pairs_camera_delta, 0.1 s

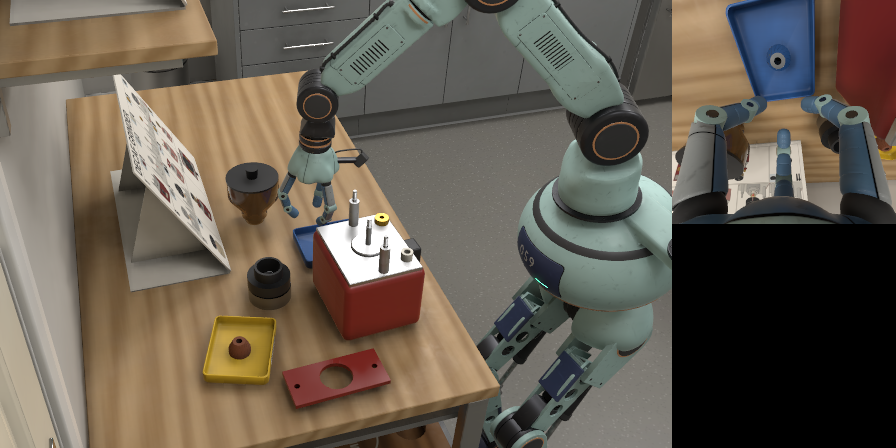R -49 -27 1494, -7 78 62, -36 56 -74, 45, tips 0 -31 146, 26 16 146, -27 15 147. Base. Camera 1002, 2 -79 -61

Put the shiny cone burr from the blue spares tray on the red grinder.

position x=+35 y=+15 z=+26 rotation rx=-0.5 ry=-0.3 rz=-2.9 grip=+1 thumb thumb_x=+0 thumb_y=+0 thumb_z=+0 index index_x=+0 index_y=+0 index_z=+0 middle middle_x=+0 middle_y=+0 middle_z=+0 | base forward=+0 left=+0 turn_left=+0.0
